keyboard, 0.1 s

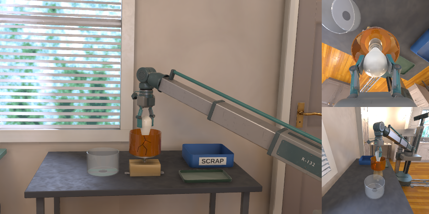R -62 325 1653, 0 100 0, 76 0 65, 54. Base. Camera 561, 0 15 99, 100 -3 0

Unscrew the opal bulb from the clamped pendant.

> r12 e7 x8
